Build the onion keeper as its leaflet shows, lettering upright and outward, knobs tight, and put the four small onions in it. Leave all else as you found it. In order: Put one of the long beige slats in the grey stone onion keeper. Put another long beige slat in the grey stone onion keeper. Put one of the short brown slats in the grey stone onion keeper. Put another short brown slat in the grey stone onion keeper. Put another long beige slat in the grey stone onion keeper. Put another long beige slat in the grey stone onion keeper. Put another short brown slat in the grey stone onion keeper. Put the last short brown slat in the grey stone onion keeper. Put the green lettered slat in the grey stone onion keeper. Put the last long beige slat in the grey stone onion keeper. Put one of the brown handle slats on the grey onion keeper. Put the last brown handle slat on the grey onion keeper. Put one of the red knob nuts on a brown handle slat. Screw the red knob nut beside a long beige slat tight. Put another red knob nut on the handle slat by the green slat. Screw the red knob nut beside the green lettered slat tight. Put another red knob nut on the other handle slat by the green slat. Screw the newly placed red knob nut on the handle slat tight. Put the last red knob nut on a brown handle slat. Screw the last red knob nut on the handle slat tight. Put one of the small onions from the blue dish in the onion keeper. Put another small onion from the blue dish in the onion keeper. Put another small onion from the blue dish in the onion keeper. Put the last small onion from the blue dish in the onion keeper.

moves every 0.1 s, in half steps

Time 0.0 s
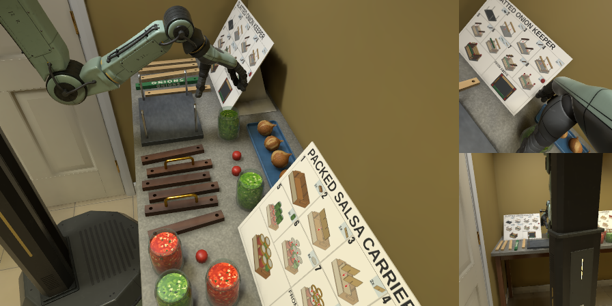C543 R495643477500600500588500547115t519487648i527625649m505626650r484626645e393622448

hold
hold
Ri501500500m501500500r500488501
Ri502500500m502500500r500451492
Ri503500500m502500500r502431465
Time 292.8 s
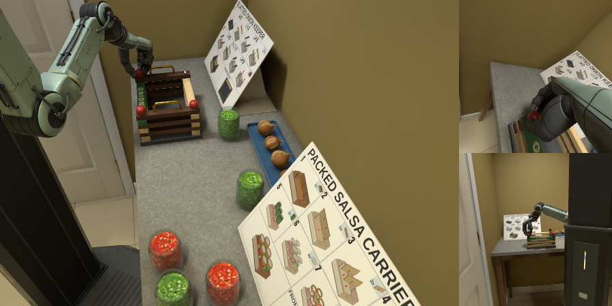C543 R424645506499600501559500581018t521538648i530574648m508575648r487552567e398609395

R503498501500532500500t500504499i500499500m500498500
R503498501500514500500t500499500i500501500m500501500
hold
Rt500501500i500501500
Rt500500499i500501500m500501500
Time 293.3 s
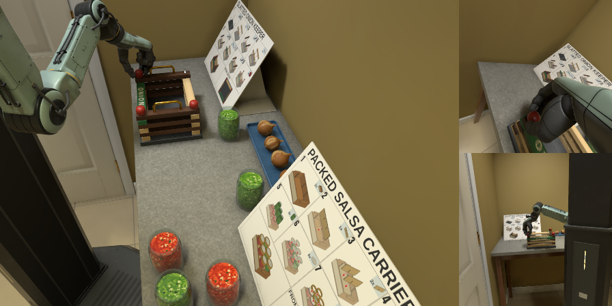C543 R425645506499600501567500574023t521534648i531575649m508577648r487552567e397609397

Rt500498499i500504500m500503500
R500500500500496500500t500501499i500501500m500501500
R500500500499474498500i500499500m500499500
R499500498499452498500
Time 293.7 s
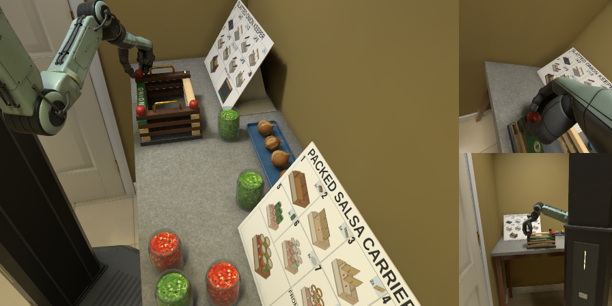C543 R425645506500600500556500583024t521534647i531576649m508578648r487552567e398609396

R501500497500442500500t500502500i500498500
R502500499501440502500t498500501i500503501m500502501r500496512
R502500499501440502500t499506499i499500500m500499500r500496510
R500500500502440499500t498498501i500504501m500502501
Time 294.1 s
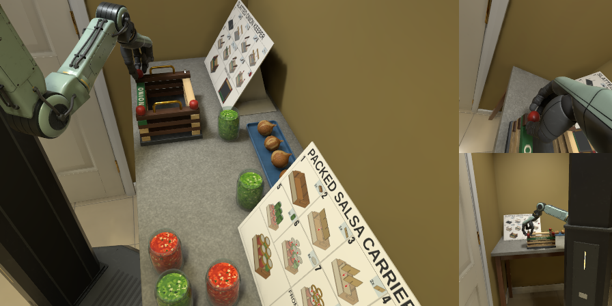C543 R425645505500600500514500599023t521535648i530577649m508578649r487548577e400609395

R500500500502438499500r500500504
R501500502500436500500t498497501i501502501r500500503
R503502501498434501500
R502500499498432501500
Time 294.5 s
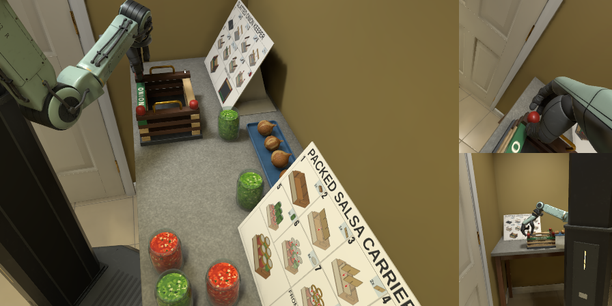C543 R425645506501600500465500593029t519532649i531580650m508580650r487548580e405608401

R500500500500428500500t500501500
R500500500500426500500
R500498500499450503500
R500498500499480503500
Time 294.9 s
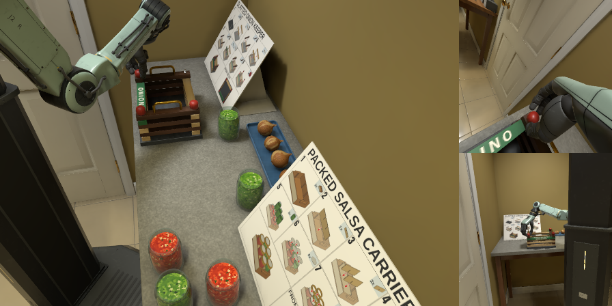C543 R425645506500600501429499570029t519532649i531580650m508580650r487548580e412604412

hold
Ri500498500
Ri500494500m500496500
Ri500494500
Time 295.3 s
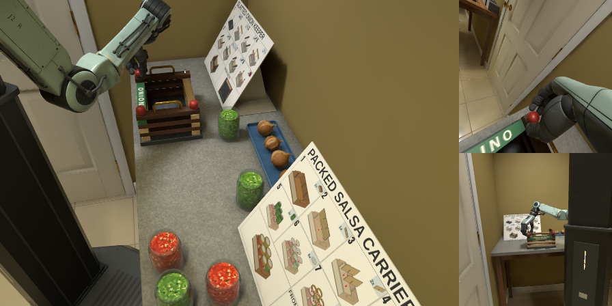C543 R425645506500600501428499570027t519532649i531577650m508579650r487548580e412604412

Rm500495500
Rt501507499i499497499m500499500
Rt502518495i499493497m500495497r500500497
Rr500500496
R500500500500506500500t501515496m500496498
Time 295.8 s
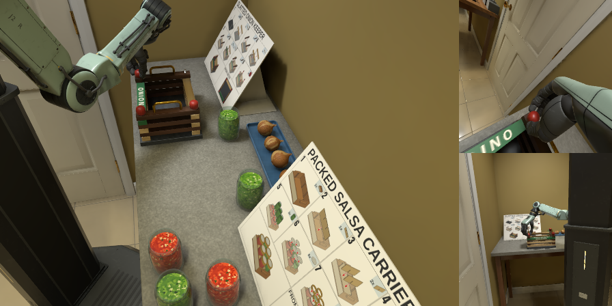C543 R425645505500600501428499570019t519535648i531573649m508574649r487548577e412604412

R498498501500516500500t502517495i498492497m500495498r500500496
R498498501500538500500t502520494i498490497m500493497
R498500501500564500500t503522493i498489497m500492497r500500497
R498498501500574500500t503525492i498488496m499491496r500501497
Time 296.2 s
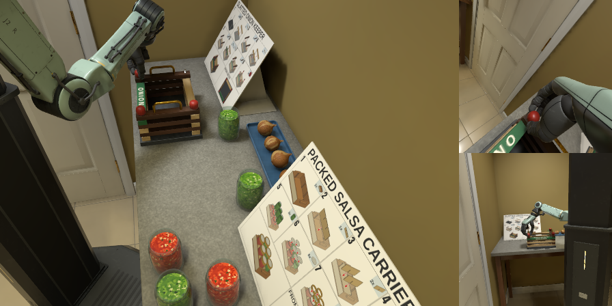C543 R425645505500600500451500587019t519536648i531573649m508574648r487548573e408606406

R498498501500570500500t504528490i497487495m499489495r500501497
R498500501502566499500t505529490i497486495m499488495r500501497
R500498500502564499500r500501497
R500498500500562500500r500501498
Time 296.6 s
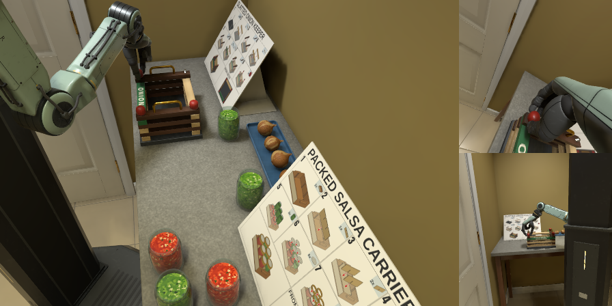C543 R425645505499600500501500600018t518537648i530573650m507574648r487550569e401609397

R500500500500560500500
R500498500500560500500t504527490m500489495r500502499
R500498500500560500500
R500500500499560498500
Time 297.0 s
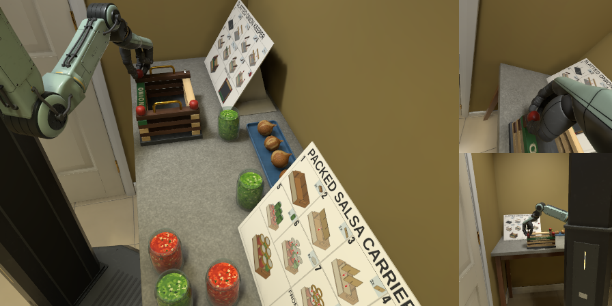C543 R425645506499600501546500589018t519537648i530573650m508574648r487552567e398609395

R500498500499550498500t502516495i499492497m500493497
R500498500500530500500t500503500i500499500m500499500r500499500
R500498500500512500500t500499500i499500500m499500500
Ri500501500m500501500
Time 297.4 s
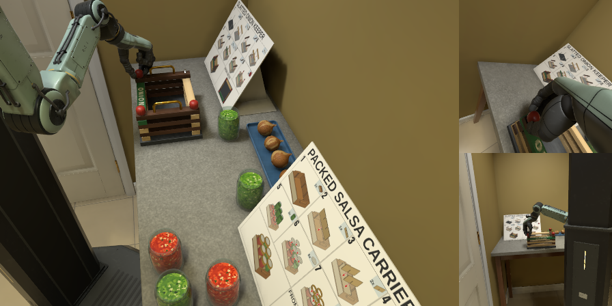C543 R425645506499600501567500574021t518535649i531574650m507576649r487551567e397609397

Rt500500499
Ri500501500m500501500
Rt500497500i499504500m500504500
Rt501495500i499508500m500507500r500498505
Rr500499506
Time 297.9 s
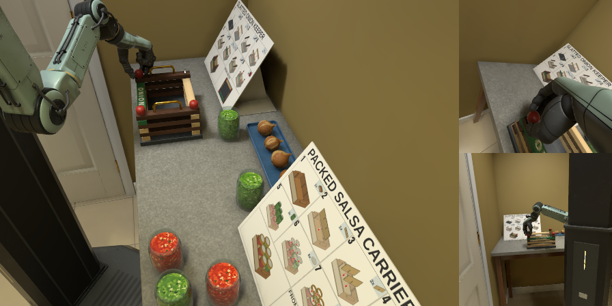C543 R425645506499600501567500574027t518533648i530578650m507579649r487551567e397609397

R500500500500490500500t501500501i501501500m500500501r500499506
R500500500500466500500i501497500r500499505
R500500500500448500500t500502500m500497500r500499505
R502500499502442499500i500499500r500499504
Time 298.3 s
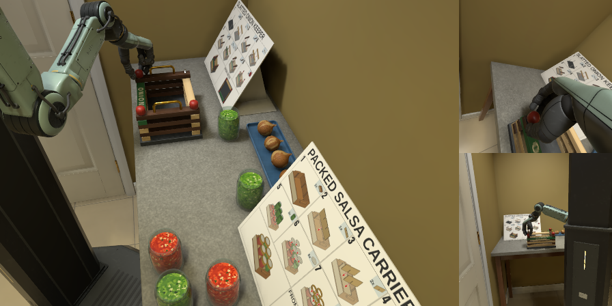C543 R425645506500600500548500587030t519531649i531580650m508581650r487549577e398609395

R502500499502440499500t500501500
R499500498500440500500r500500502
R500500500500440500500m501500500
R500500500501438502500
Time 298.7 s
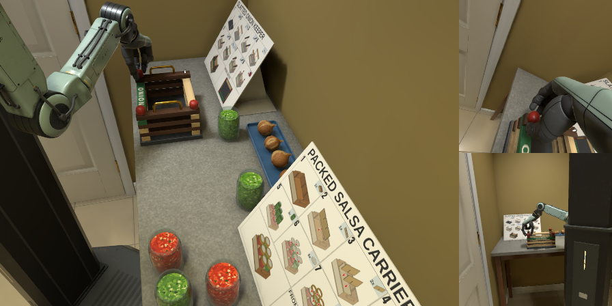C543 R425645506501600500504500600029t519532649i531580650m508580649r487548580e401609396

R500500500501436502500
R502500499500434500500
R500500500498432501500
R500500500498428501500
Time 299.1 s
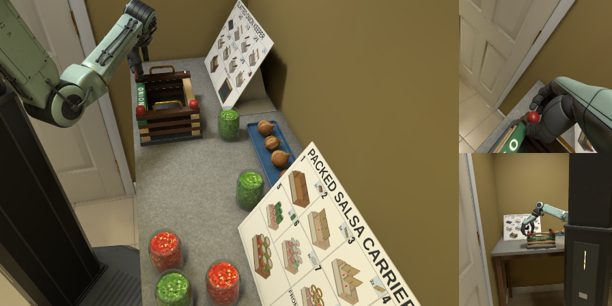C543 R425645505500600501454499589029t519532649i531580650m509580649r487548580e407607404

R501500502500432500500
R501498502500460500500
R500498500498488501500
hold
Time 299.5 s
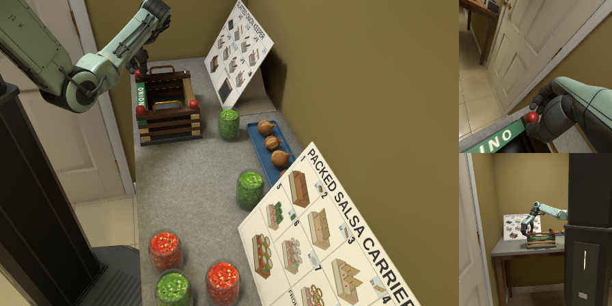C543 R425645506500600501428499570029t519532649i531580650m509580649r487548580e412604412

Rt500501500i500498500m500499500
Ri500495500m500496500
Ri500495500m500496500
Ri500496500m500496500
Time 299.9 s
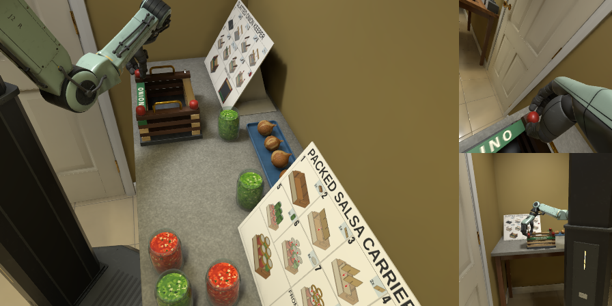C543 R425645506500600501429499570025t519532649i531575650m509577649r487548580e412604412

Rt501505499i500499500m499500500
Rt501516496i499495498m499496498r500500497
Rt503527492i498489496m499491496r500500496
Rt503531489i498486495m500488495
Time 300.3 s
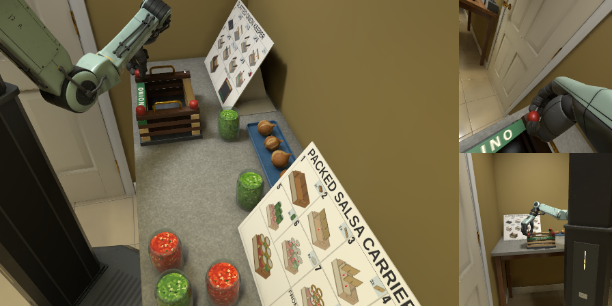C543 R425645505500600501429499570019t519536648i531574649m508574649r487549577e412604412

Rr500500497
R498500501500508500500t504530489i497485495m500487495r500500497
R498500501500522500500i497485495r500500497
R498500501500546500500r500501497
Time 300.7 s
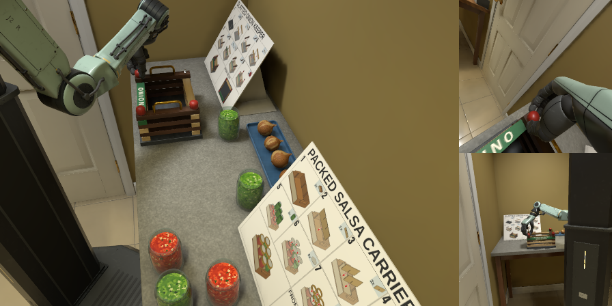C543 R425645506500600500438500579018t519536648i531573650m509574649r487549573e411604410

R498500501500566500500t503529490i498486495m499488495r500501497
R498500501500572500500t503527491i498487496m499489496r500501497
R497500499500570500500t503526491i498488496m499490496r500501497
R498500501500566500500t503524492i497489496m499491496
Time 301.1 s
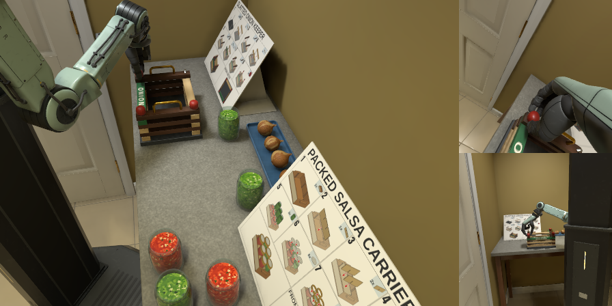C543 R425645505499600500487500599018t518536648i531573650m508574649r487550569e404608400

R498500501502562499500t504522493i498490496r500501498
R498500501502560499500i498490497r500501499
R500500500500560500500t504523493
R498500501500562500500t504525492i498488496m500490496
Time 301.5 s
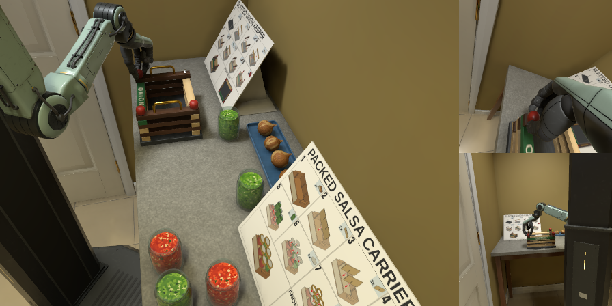C543 R425645505499600500533500595018t519536648i531574650m507574649r487551568e399609395

R498500501500562500500
R498500501500560500500t503523492i498489496m500491496
R498500501500546500500t502511497i499495498m500495498
R498500501500524500500t501500500i499500500m499500500
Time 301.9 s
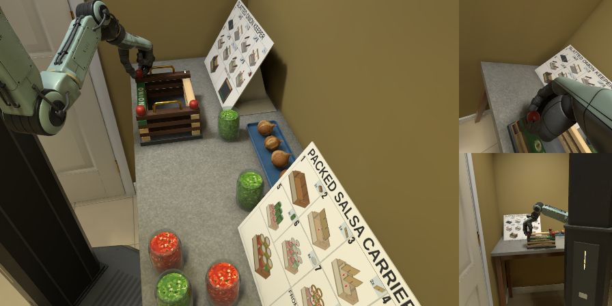C543 R425645506499600501566500575019t518536648i532574650m508575649r487551568e398609396

Rt500499500i500501500m499500500
R500500500499502498500i500501500m500501500
Rt501500500i500501500
Rt501499500i500502500m500501500
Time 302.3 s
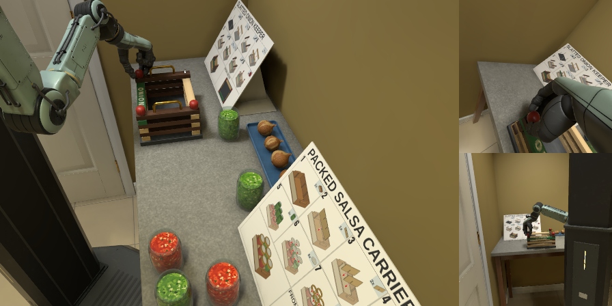C543 R425645506500600501567500574023t518534649i531575650m507576649r487551568e397609397

Rt501495500i500506500m500505500r500499501
Rt501495500i500507500m501508500r500498506
Rt500497500i499505500r500497508
R500498500500492500500t500502500i499499500m500500501r500499507
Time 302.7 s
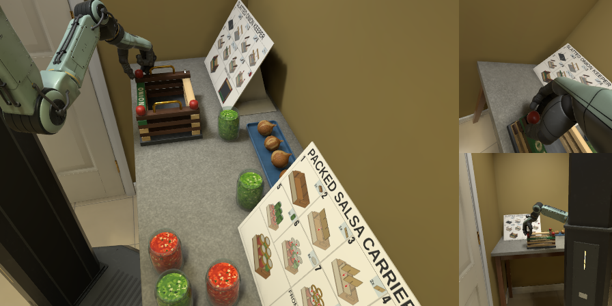C543 R425645506500600501567500575035t519529649i531582650m508584649r487548575e397609397

R500498500500468500500m500497501r500500505
R499500498500448500500i500498500r500500504
R502500499500442500500m500498500
R502500499500440500500
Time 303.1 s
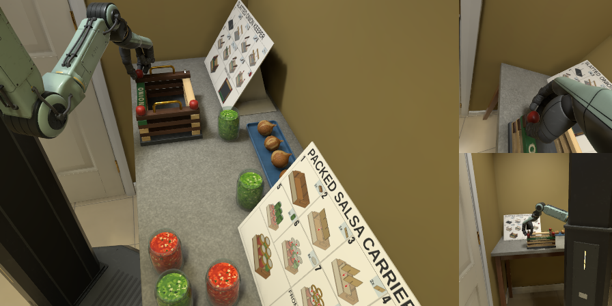C543 R425645506500600500534500594029t519532649i531580650m508580650r487548579e399609395

R500500500501440502500
R500500500501440502500
R500500500500438500500
R500500500500436500500
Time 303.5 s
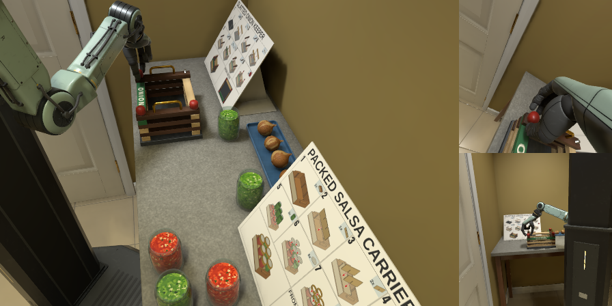C543 R425645506500600500486500599029t519532649i531580650m508580650r487548579e402609398

R500500500500436500500
R500500500500432500500
R500500500500428500500
R500500500498430501500
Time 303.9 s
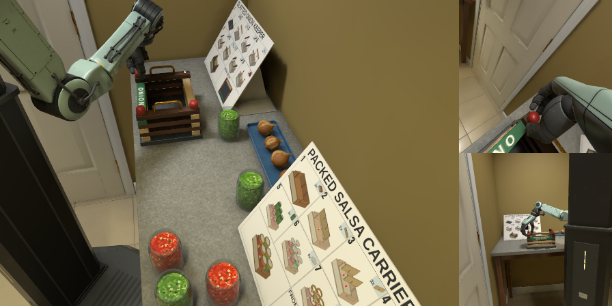C543 R425645506501600501438500578029t519532649i531580650m508580650r487548579e409606407

R500498500498456501500
hold
R502500499498498501500
R501500497t500502500i500499500m500498500
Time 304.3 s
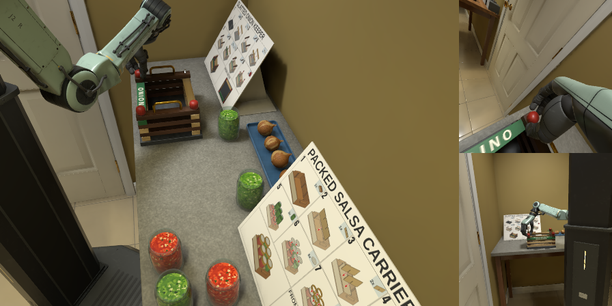C543 R425645506500600501428500569029t519532649i531580650m508580650r487548579e412604412

Rt500505500i500496500m500495500
Ri500496500m500495500
Rt500499500i500495500m500496500
R498500501t501506499i500498500m500498499
Rt502518495i499494498m500493497r500500497
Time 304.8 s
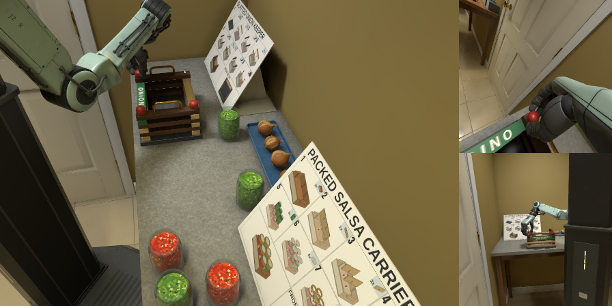C543 R425645506500600501428500570022t519533649i531575650m508575650r487548579e412604412

Rt503530490i498489496m499488494r500500496
Rt503532488i498488495m499487494
R498500501500502500500t503532488i498487495m499486494r500500497
R498498501500508500500r500500497
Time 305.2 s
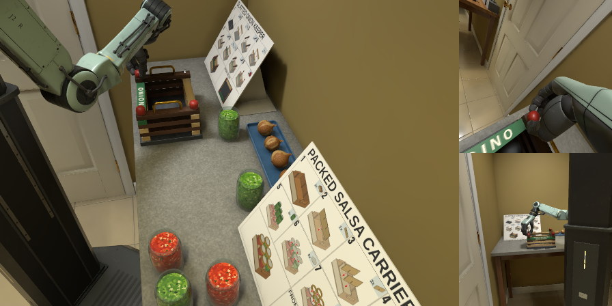C543 R425645505500600500429500570018t519537648i530574649m507574649r487548575e412604412

R498498501500518500500r500500497
R498500501500544500500r500501497
R498500501500568500500t504530489r500501497
R498498501503572501500
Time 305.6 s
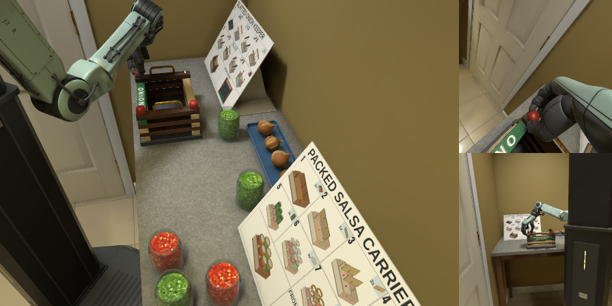C543 R425645505500600500454500589018t519537648i531574649m507573649r487549571e408606405

R498498501503568501500t504529490i498487496m500488495r500501497
R498500501500566500500t503528490i498488496
R498500501500564500500t503527490r500501498
R498498501502562499500t503526491m500489495r500502499
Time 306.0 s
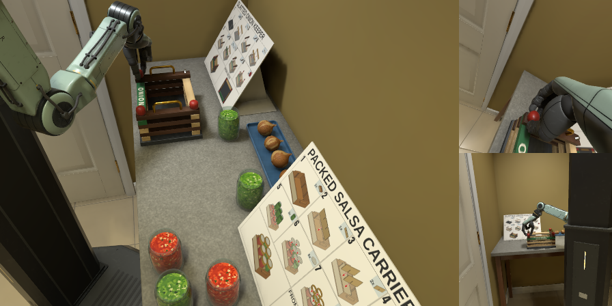C543 R425645505499600500497500600018t519537648i531574649m507574649r487550568e401609396

R498500501502562499500i498489496
R498500501500560500500
R498498501500560500500
R499498503500560500500
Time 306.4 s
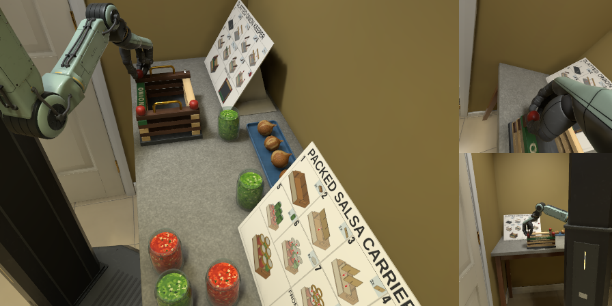C543 R425645505499600501548500588018t518537648i530574649m507574649r487552567e398609395

R499498503500548500500t502513497i499494499m500494498
R500498500500528500500t501500500i500501500m500500501
Rt501500500m500501500
R500500500t501500500i500501500
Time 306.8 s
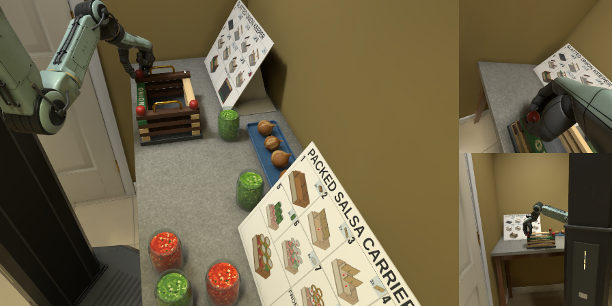C543 R425645506499600501567500574022t518535649i531575649m507576650r487552567e397609397

Rt501500500i500501500m500500499
Ri500501500m500501500
Rt501496500i500505500m500505500r500500501
Rt501494499i500506500m500507500r500498505
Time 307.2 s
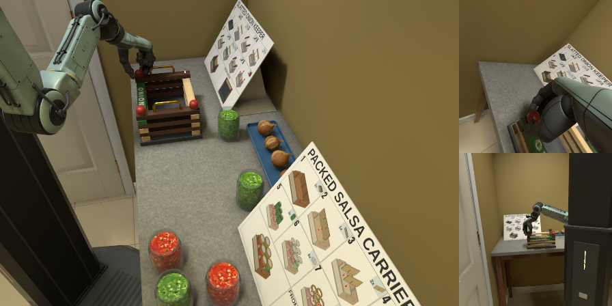C543 R425645506499600501567500574028t519532649i531579649m507579650r487552568e397609397

Rt501496500m501506500r500499506
R500500500500496500500t501501500i500499500m501500500r500499506
R500500500500476500500m501497500r500498505
R500500500500452500500m500497500r500498505
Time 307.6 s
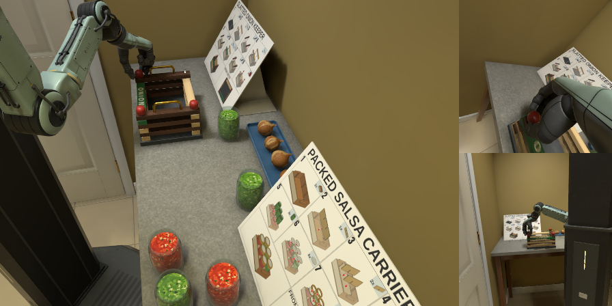C543 R425645506499600500556500583029t519532648i531580650m508580650r487549576e398609396

R502498499502442499500r500499504
R502500499502440499500
R500500500500440500500
R500500500500440500500r500500501
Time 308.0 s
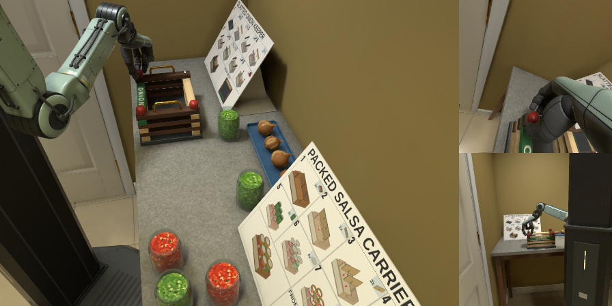C543 R425645506500600500513500599029t520532648i531579649m508580650r487549579e400609395

R500500500500440500500
R502500499500438500500
R502500499500434500500
R500500500500432500500
